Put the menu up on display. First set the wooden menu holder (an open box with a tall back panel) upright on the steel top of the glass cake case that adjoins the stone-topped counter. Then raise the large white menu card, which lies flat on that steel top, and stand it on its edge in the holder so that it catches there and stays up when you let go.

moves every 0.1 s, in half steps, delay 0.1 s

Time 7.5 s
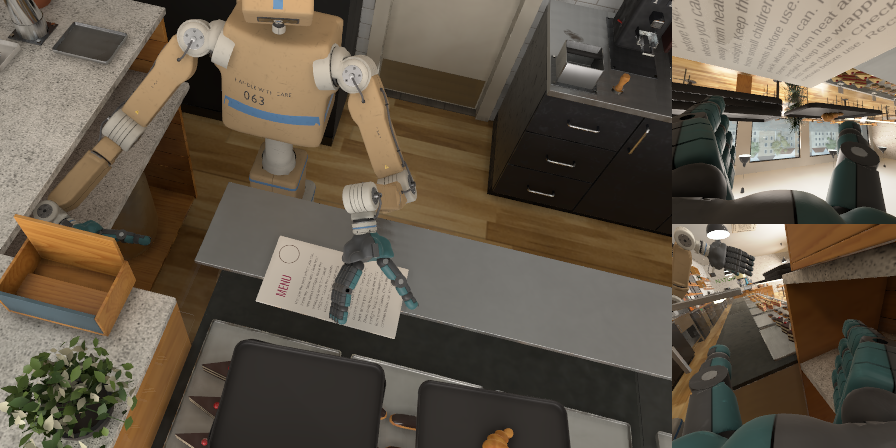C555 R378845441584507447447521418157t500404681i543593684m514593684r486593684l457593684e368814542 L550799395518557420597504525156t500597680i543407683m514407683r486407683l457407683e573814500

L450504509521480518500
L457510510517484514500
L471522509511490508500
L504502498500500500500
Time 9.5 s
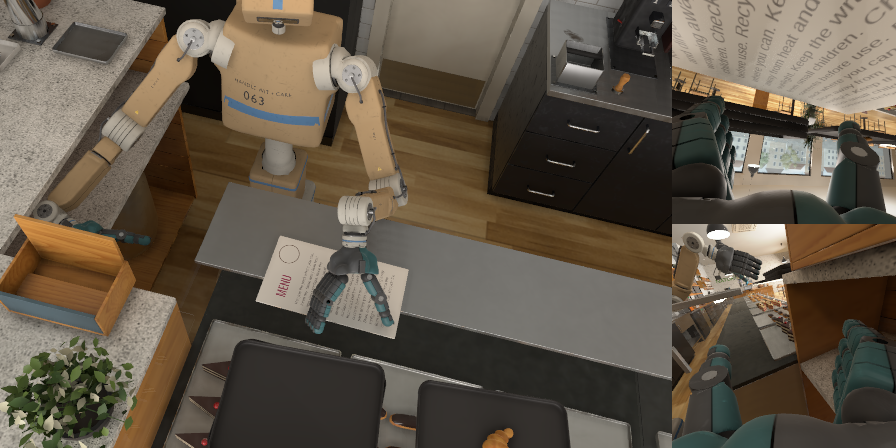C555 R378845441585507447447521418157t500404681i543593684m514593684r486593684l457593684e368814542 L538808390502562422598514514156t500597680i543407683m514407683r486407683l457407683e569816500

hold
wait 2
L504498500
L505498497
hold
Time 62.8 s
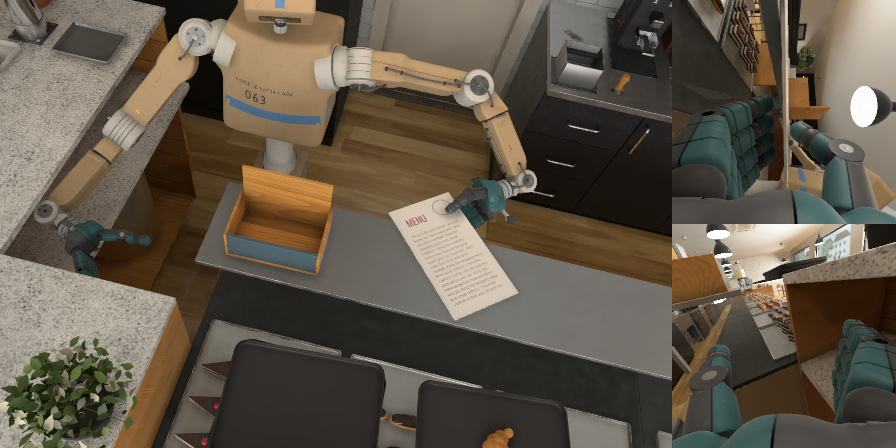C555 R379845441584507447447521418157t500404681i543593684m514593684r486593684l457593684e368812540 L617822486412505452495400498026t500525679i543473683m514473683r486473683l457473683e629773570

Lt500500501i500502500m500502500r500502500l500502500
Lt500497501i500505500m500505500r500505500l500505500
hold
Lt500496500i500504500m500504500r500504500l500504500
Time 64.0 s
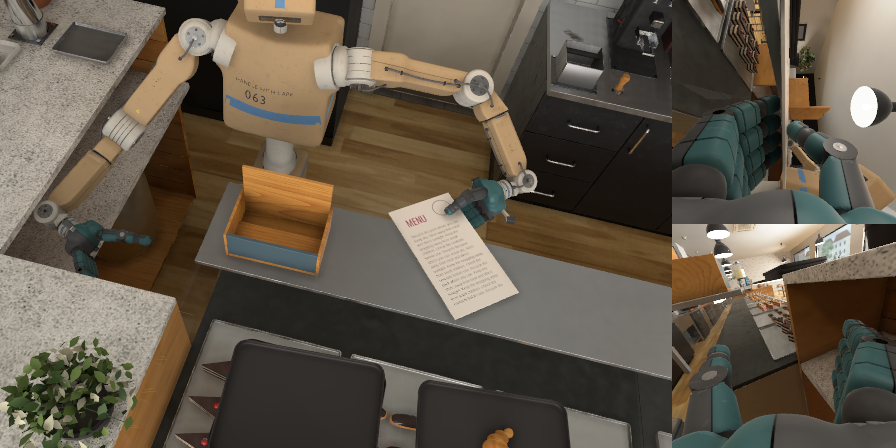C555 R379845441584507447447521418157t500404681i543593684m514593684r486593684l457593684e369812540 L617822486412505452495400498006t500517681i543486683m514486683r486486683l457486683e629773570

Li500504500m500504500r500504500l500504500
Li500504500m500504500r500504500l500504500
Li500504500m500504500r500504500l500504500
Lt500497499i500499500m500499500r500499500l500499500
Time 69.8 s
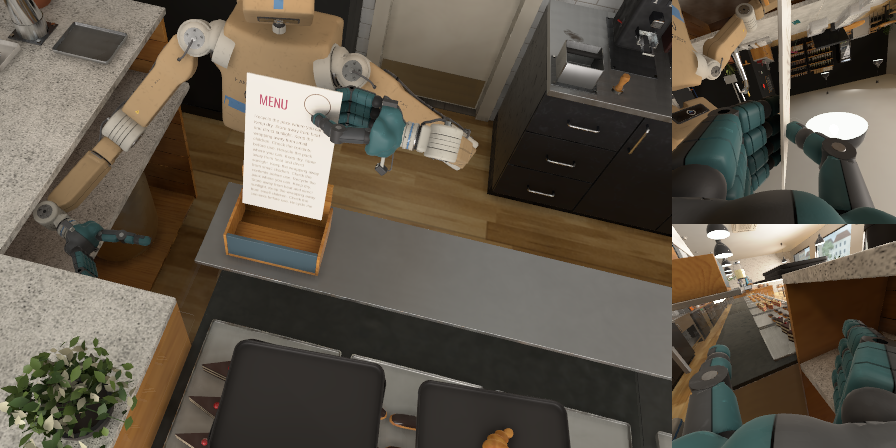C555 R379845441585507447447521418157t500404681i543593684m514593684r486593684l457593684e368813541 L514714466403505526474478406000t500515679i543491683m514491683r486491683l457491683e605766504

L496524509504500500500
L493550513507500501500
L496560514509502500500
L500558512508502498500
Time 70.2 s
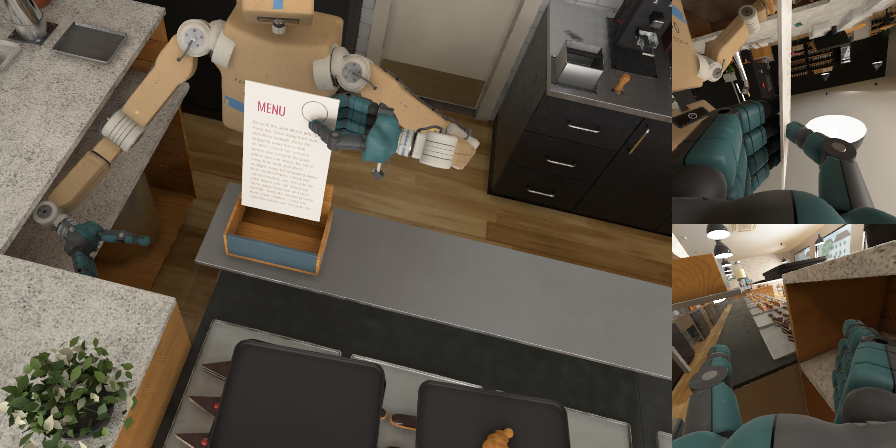C555 R378845441585507447447521418157t500404681i543593684m514593684r486593684l457593684e368813541 L512723468404504526473483405000t500515679i543491683m514491683r486491683l457491683e609770508

L500558509506500499500
L501554506
L501544506502500499500
L501534506
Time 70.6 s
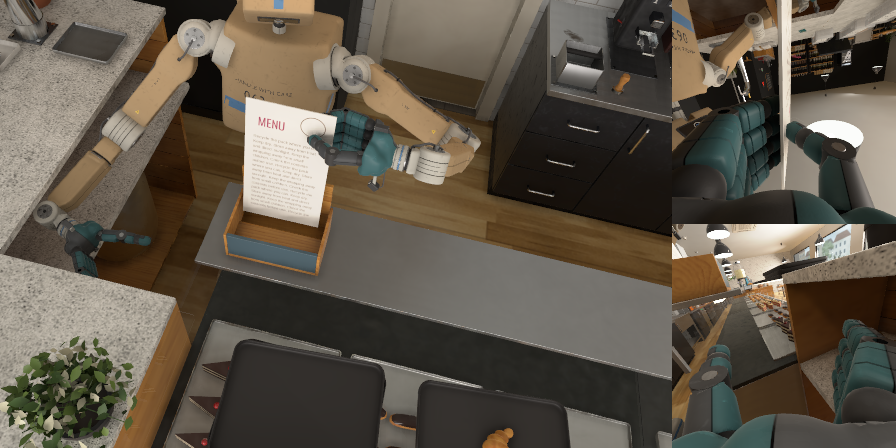C555 R378845441585507447447521418157t500404681i543593684m514593684r486593684l457593684e368813541 L512735468404503526473486405000t500515679i543491683m514491683r486491683l457491683e611776513

L499526507
L501524506
L501520506
L501516506
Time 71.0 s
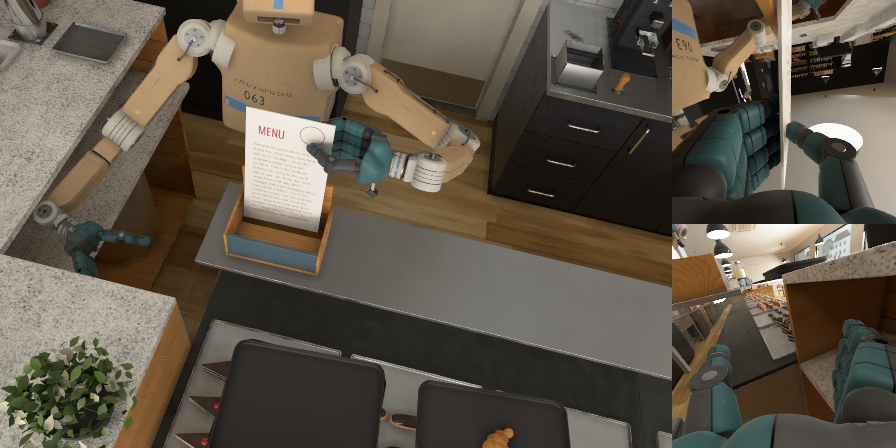C555 R378845441585507447447521418157t500404681i543593684m514593684r486593684l457593684e368813540 L512741468404504526473486405000t500515679i543491683m514491683r486491683l457491683e612778515

L501508506
hold
hold
hold
hold
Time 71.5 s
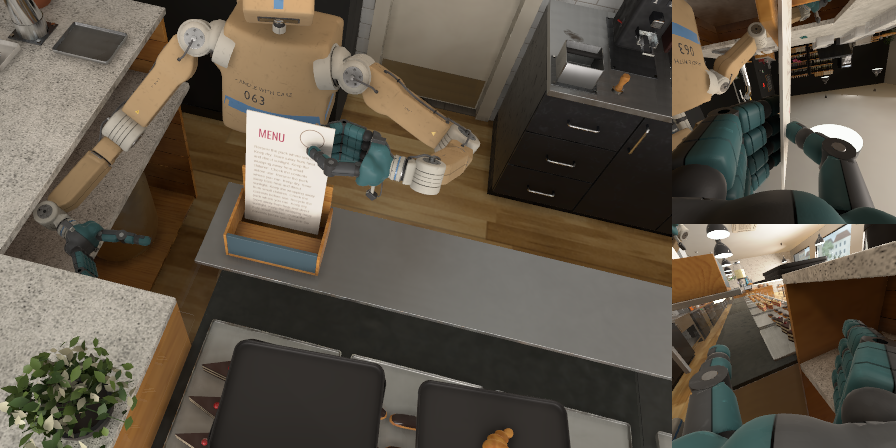C555 R378845441585507447447521418157t500404681i543593684m514593684r486593684l457593684e368813540 L512743469404504526473486405000t500515679i543491683m514491683r486491683l457491683e612779515

hold
L501496506
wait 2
Lt500485494i500508497m500508497r500508497
L501500506
L501504506
L500506504
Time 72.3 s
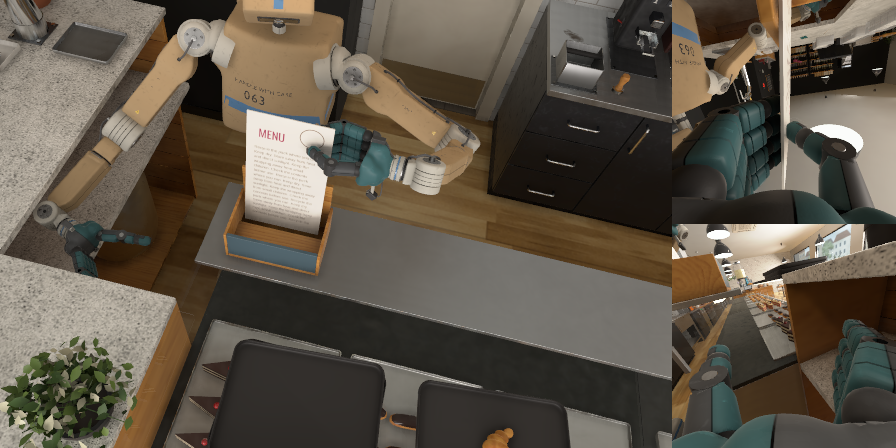C555 R378845441585507447447521418157t500404681i543593684m514593684r486593684l457593684e368813541 L513743469404504526473486405000t500515680i543491683m514491683r486491683l457491683e612779515

L500506504
L501506506
L500496504
hold
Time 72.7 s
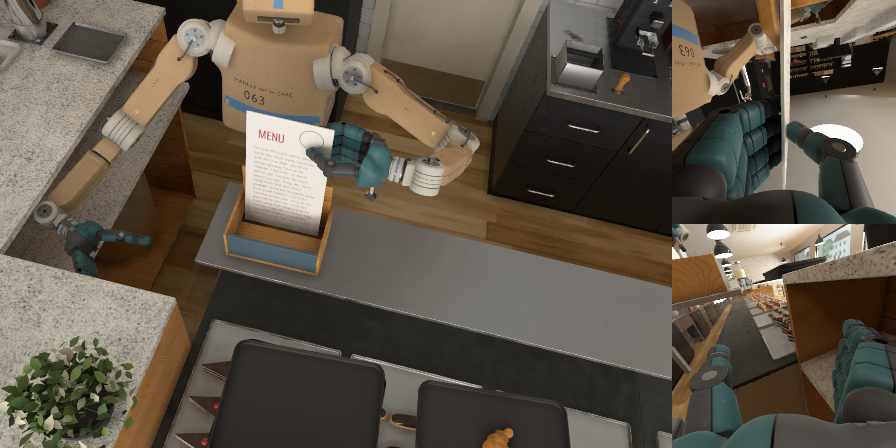C555 R378845441584507447447521418157t500404681i543593684m514593684r486593684l457593684e368813540 L512744469404504526473486405000t500515680i543491683m514491683r486491683l457491683e612780516

hold
hold
hold
L501498506
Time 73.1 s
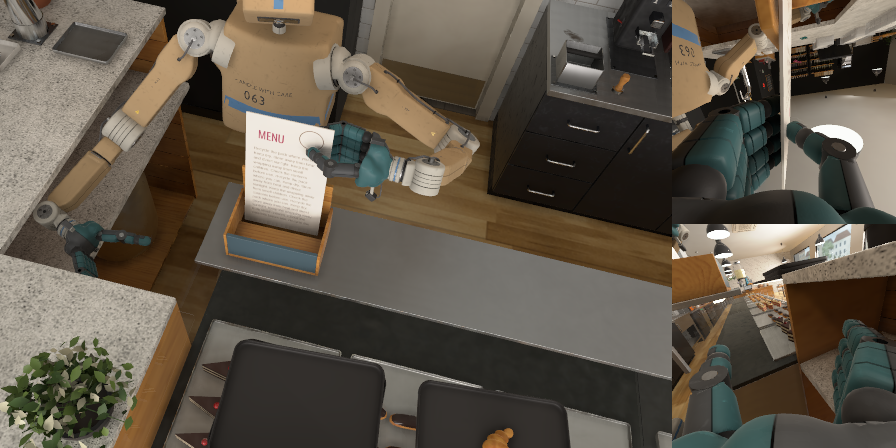C555 R379845441585507447447521418157t500404681i543593684m514593684r486593684l457593684e368813540 L512744469404504526473486405000t500515680i543491683m514491683r486491683l457491683e612779516

Lt500489496i500505498m500505498r500505498l500505498
Lt500497499i500501500m500501500r500501500l500501500
Lt500501500i500499500m500499500r500499500l500499500
Lt500501500i500499500m500499500r500499500l500499500
Lt500502500i500498500m500498500r500498500l500498500
Lt500502500i500497500m500497500r500497500l500497500
Lt500507500i500492500m500492500r500492500l500492500
Lt500513500i500487500m500487500r500487500l500487500
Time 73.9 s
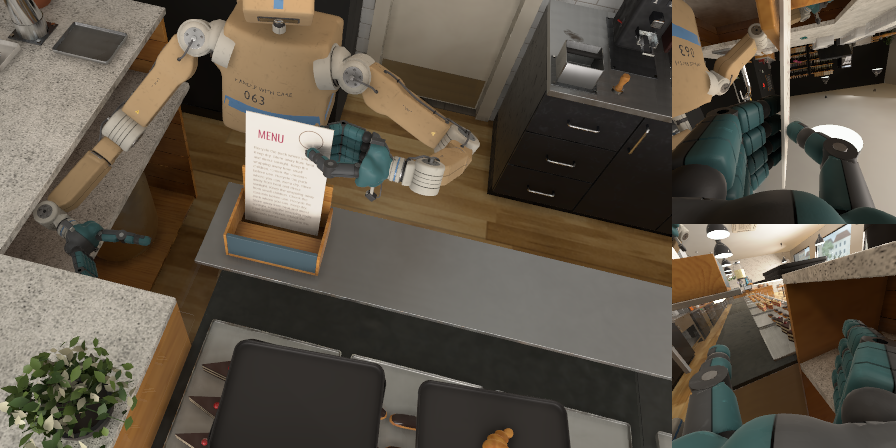C555 R378845441584507447447521418157t500404681i543593684m514593684r486593684l457593684e368813540 L512744469404504526473486405004t500518680i543488683m514488683r486488683l457488683e612779516

Lt500517500i500483500m500483500r500483500l500483500
Lt500513500i500486500m500486500r500486500l500486500
hold
hold
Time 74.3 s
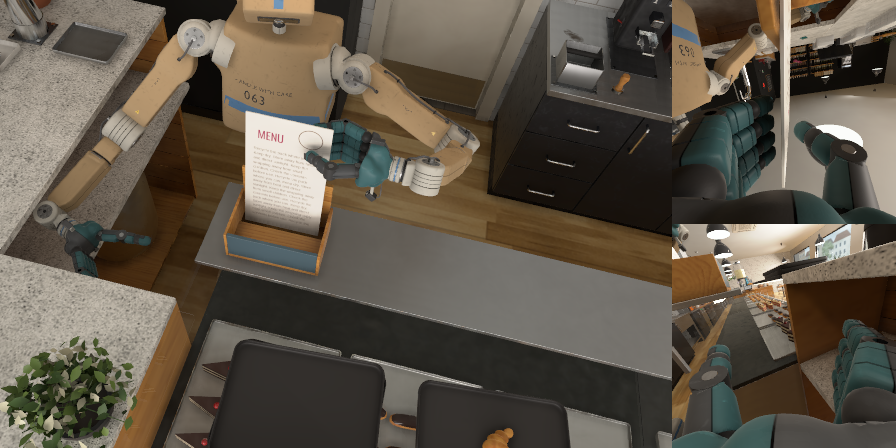C555 R378845441585507447447521418157t500404681i543593684m514593684r486593684l457593684e368813540 L512744469404504526473486405032t500530680i543473683m514473683r486473683l457473683e612779516

hold
hold
L505496504
L520496503
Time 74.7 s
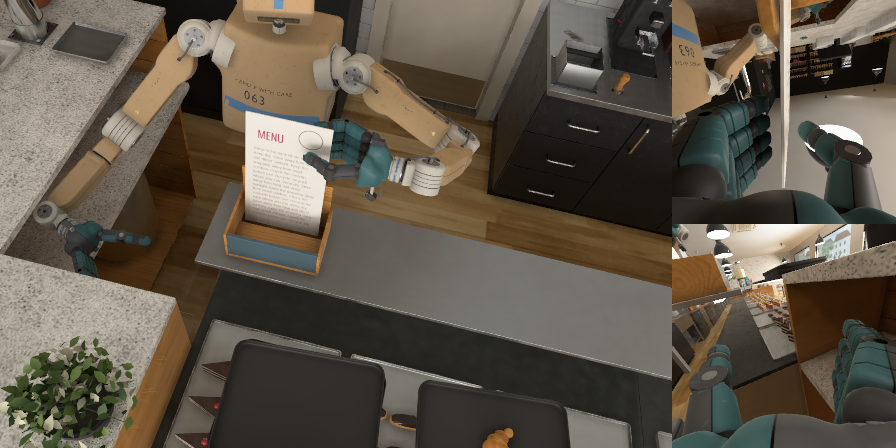C555 R378845441584507447447521418157t500404681i543593684m514593684r486593684l457593684e368813540 L513744469404504526473486405040t500534680i543469683m514469683r486469683l457469683e612779516

L536496499
L553496496
L567496493
L579496491
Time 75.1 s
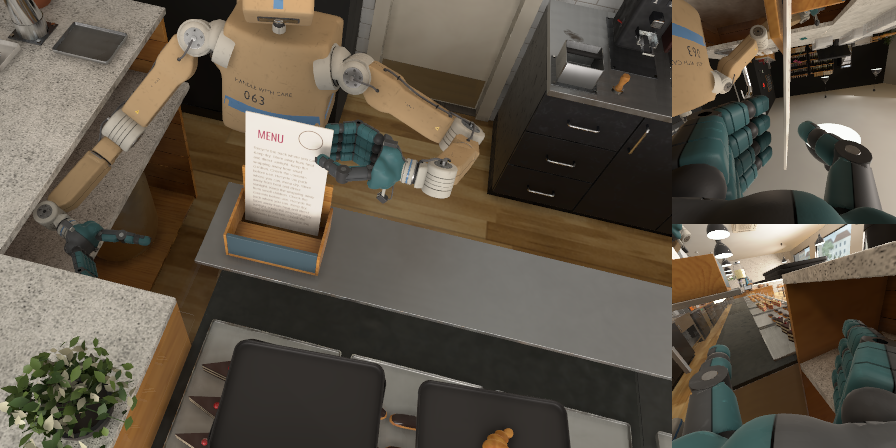C555 R378845441585507447447521418157t500404681i543593684m514593684r486593684l457593684e368813540 L523744467404504526474486405040t500534680i543469683m514469683r486469683l457469683e616774520

L583500489
L573504492
L558506494
L541506496
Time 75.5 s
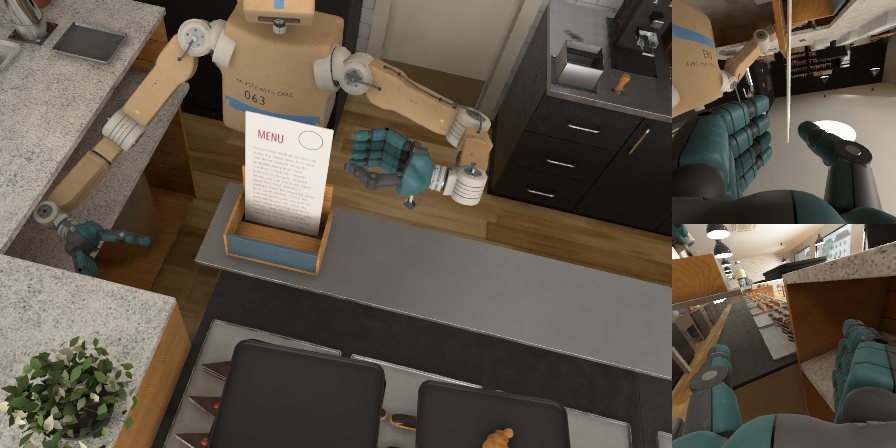C555 R379845441585507447447521418157t500404681i543593684m514593684r486593684l457593684e368813540 L540745464403504526474486404040t500534680i543469683m514469683r486469683l457469683e619769524

L525504500
L510500506
L501498506
hold
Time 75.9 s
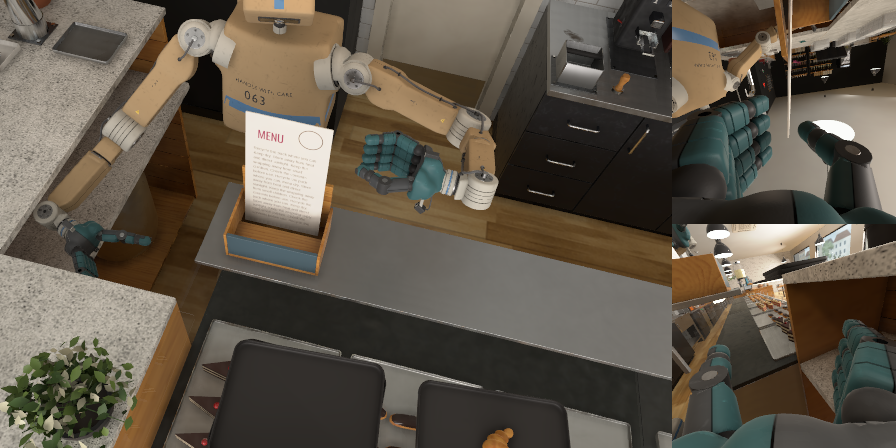C555 R379845441585507447447521418157t500404681i543593684m514593684r486593684l457593684e368813540 L543746463404504526474486405040t500534680i543469683m514469683r486469683l457469683e619770524

hold
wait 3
L497498506
hold
hold
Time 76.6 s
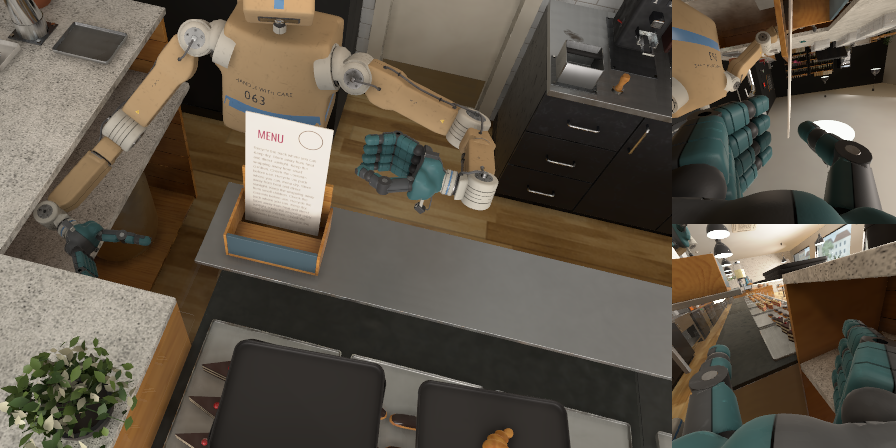C555 R379845441584507447447521418157t500404681i543593684m514593684r486593684l457593684e368813540 L543746463404504526473486405040t500534680i543469683m514469683r486469683l457469683e619770524

hold
hold
hold
hold
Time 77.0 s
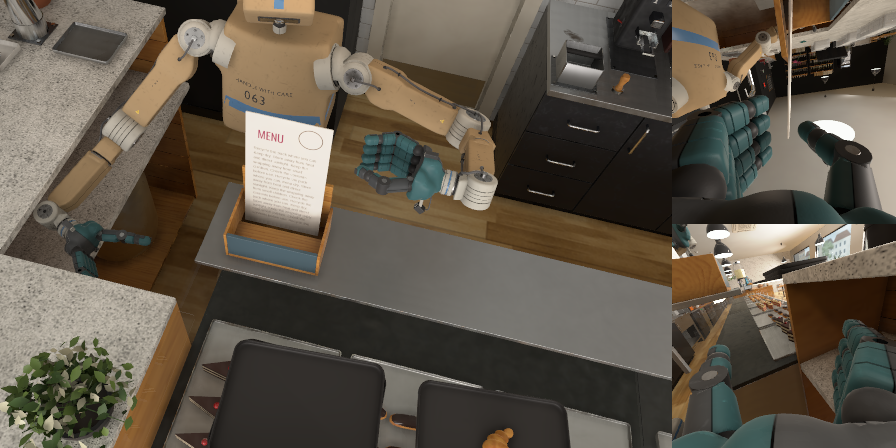C555 R379845441584507447447521418157t500404681i543593684m514593684r486593684l457593684e368813540 L543746463404504526473486405040t500534680i543469683m514469683r486469683l457469683e619770524

hold
hold
hold
hold
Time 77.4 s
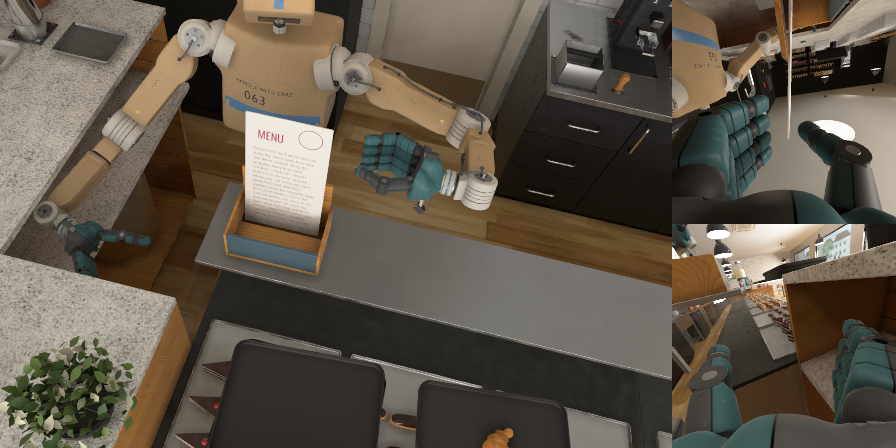C555 R379845441584507447447521418157t500404681i543593684m514593684r486593684l457593684e368813540 L543746463404504526473486405040t500534680i543469683m514469683r486469683l457469683e619770524

done
